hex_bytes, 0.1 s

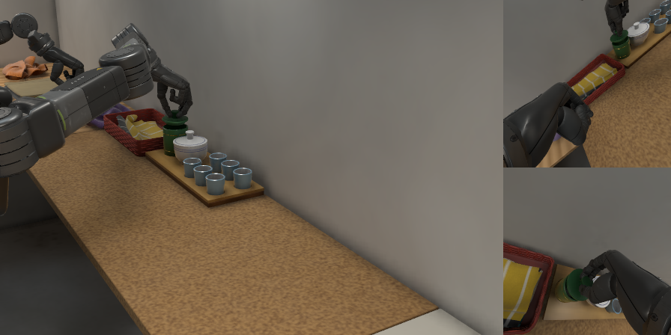R -204 469 1653, 0 100 2, 98 0 20, 8, tips 15 34 124, 23 58 125, 6 56 125, -10 43 56, -22 42 51. L -506 450 1773, 4 99 -10, -94 0 -34, 0, tips 21 -44 81, 17 -48 125, 6 -43 74, -10 -40 66, -22 -39 60. Base. Camera 602, 0 35 94, 100 0 0

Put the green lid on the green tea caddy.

7F38017FD800800800FFF800800800800800800800800800800800800800800800800800800800800800FFF800800800800800800800800800800800800800800800800800800
